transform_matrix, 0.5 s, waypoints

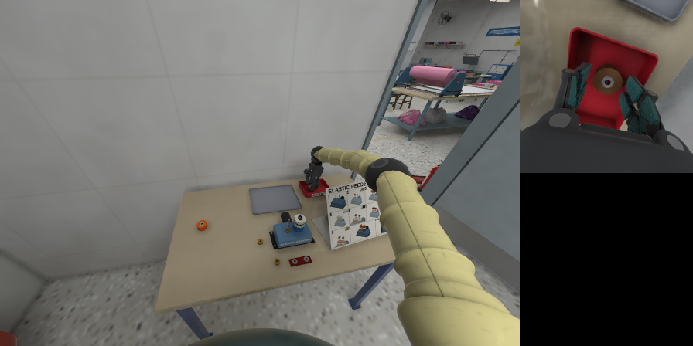R 1004 -378 57, 0 -1 -100, 99 16 0, 60. Camera 139 -4 785, 81 -3 -59, -4 -100 0
matrix: -0.158 0.987 0.001 1.004 0.987 0.158 -0.006 -0.378 -0.006 0.001 -1.000 0.057; gripper: 0.060

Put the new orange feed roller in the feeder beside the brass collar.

matrix: -0.152 0.988 0.000 0.973 0.988 0.152 -0.004 -0.296 -0.004 0.000 -1.000 0.102; gripper: 0.080
